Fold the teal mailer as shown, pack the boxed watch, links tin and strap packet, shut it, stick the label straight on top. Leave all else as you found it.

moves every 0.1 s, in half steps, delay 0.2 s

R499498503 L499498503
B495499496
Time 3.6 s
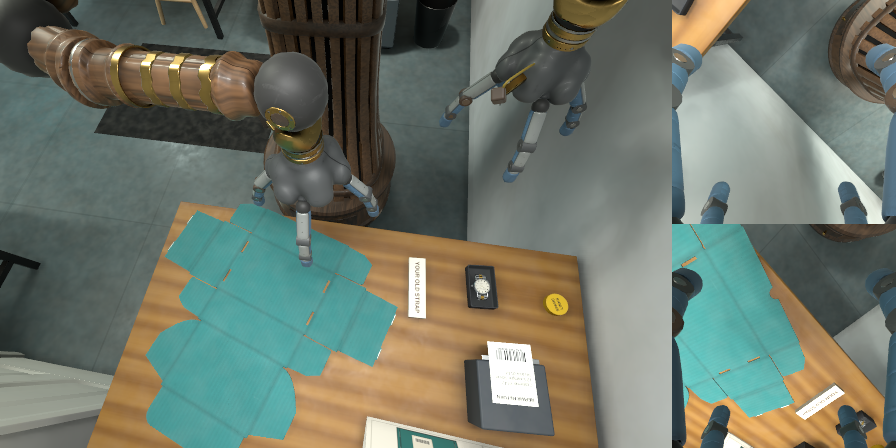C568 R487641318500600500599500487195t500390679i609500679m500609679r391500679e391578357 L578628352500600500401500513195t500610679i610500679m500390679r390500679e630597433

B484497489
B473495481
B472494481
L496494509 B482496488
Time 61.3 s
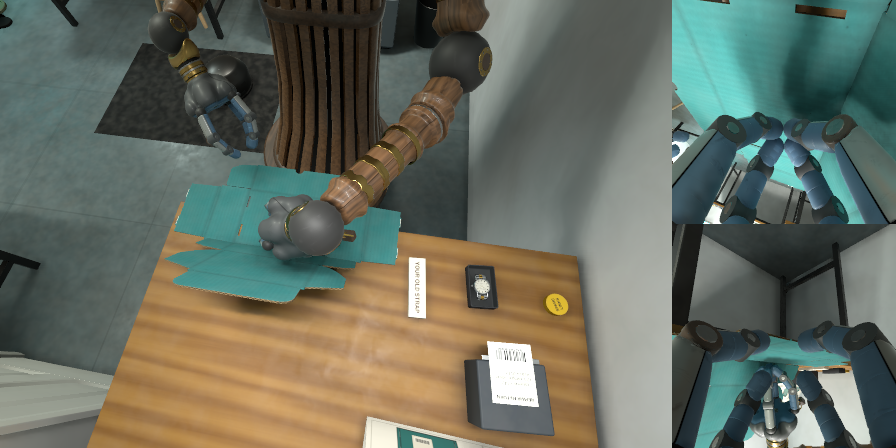C568 R439673377543567439585447501046t500467679i533500678m500533679r467500679e420626521 L465675321464586537553552433008t500513679i515500679m500486679r486500679e556615377

R524514518 L499524505500500500500t500505503i499501500
L497522506t500508505i500504501
Lt500510505i500505501r500503500
Lt500511506i500506501r500504500
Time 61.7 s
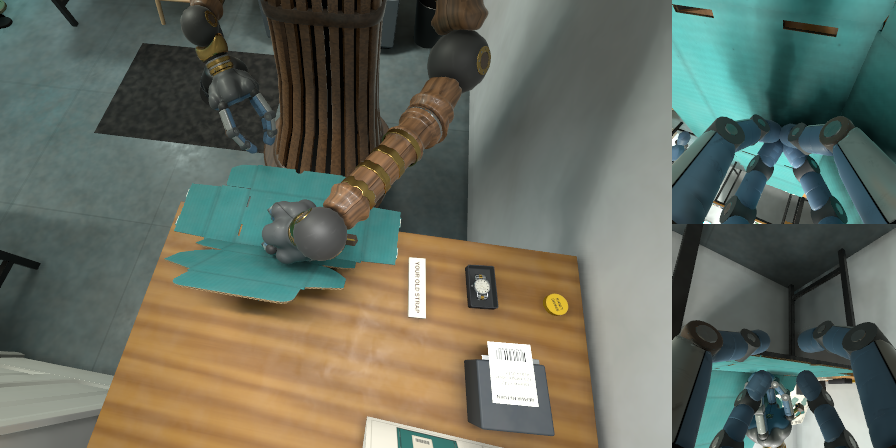C568 R446677382536569437586449493046t500467679i533500678m500533679r467500679e426621530 L466678320463585537553552433002t500507675i513496678m500486679r486497679e555615377

R500500500500500500500 Lt500513506i500507501
Lt500514507i501508501r500505500
R515500498e512502497 Lt500516508
R541502490e520504491 Lt500516508i501509501r501505500
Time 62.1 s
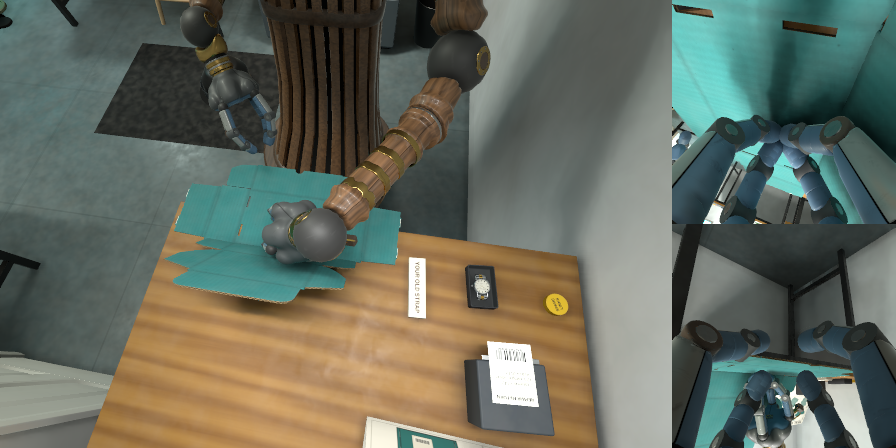C568 R446677382536569438586449493046t500467679i533500678m500533679r467500679e426621529 L466678320463585537553552433002t500507675i513496678m499485679r486498678e555615376

R567502484e523508484 Lt500518509i501509502r501506501
R585504479e526510480 Lt500519510i501510502
R580506470e524516470 Lt500520510
R561508458 Lt500521509i502510501r500506500
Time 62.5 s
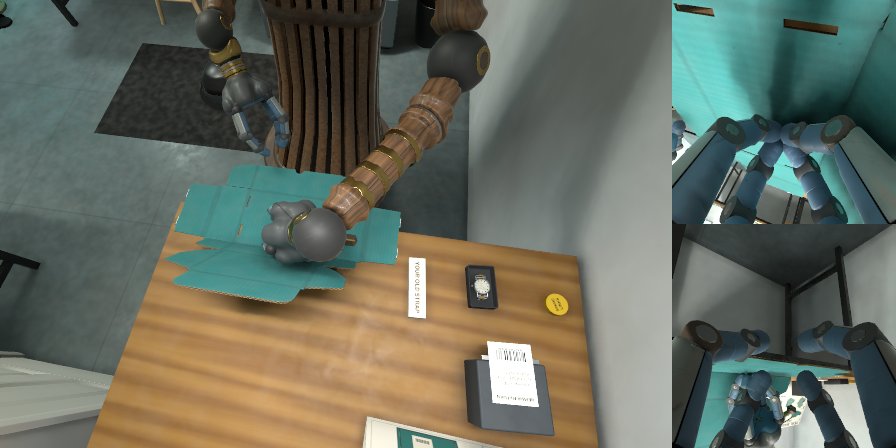C568 R457678379536569438586449493046t500467679i533500678m500533679r467500679e430622527 L466678320463585537553552433003t500508676i513497678m499485679r486499679e555615376

R536512454 Lt500522510i502511501
R510516457 Lt500523510
R496514456 Li502511501
R491504452 Lt500524511
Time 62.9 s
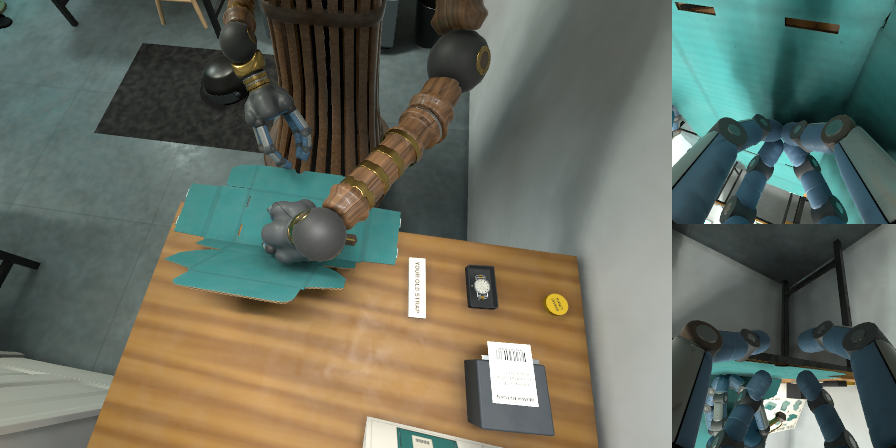C568 R469681370535570438586450493046t500467679i533500678m500533679r467500679e434626519 L466677320463585537553552433004t500509676i513498679m499486679r486499679e555615376

R490498459 Lt500525511i503512501
Lt500526511r500506499
R497498495 Lt500527511
Rt500501500 Lt500527511
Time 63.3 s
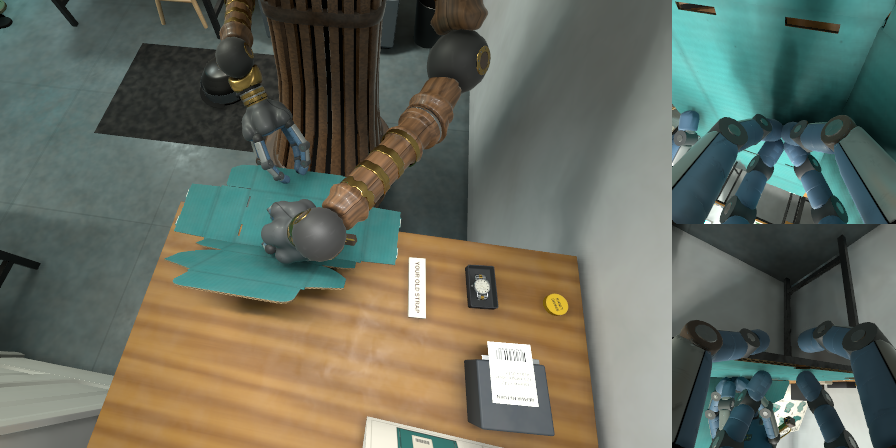C568 R467682362536569438586449493047t500466679i533500678m500533679r467501679e432631509 L466677320463585537553552433004t500509676i513499679m499486679r486500679e555615376

Lt500527512i503512501r500501500
R498488497 Lt500528511r501499500
R498466497498500501500m501499500
R497450495495498499500 Lr501499500
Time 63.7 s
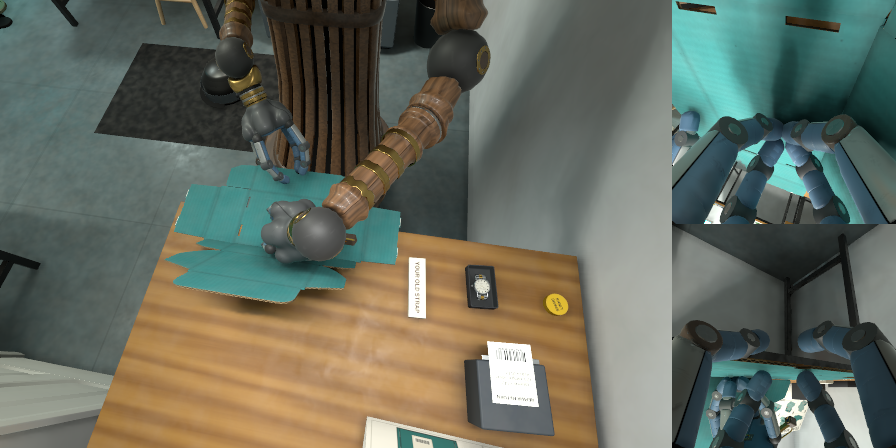C568 R467682362536569438585449492047t500467679i533500678m500534679r467500679e432631509 L466677320463585537553552433004t500510677i513500679m500486679r486501679e555615376

R497444490492498498500m500499500e503500501 Lt500529512i504512501
R494448482490498494500e502502496
R490452476487500494500t500502500
R488458468484500493500t500503499 Lt500530512
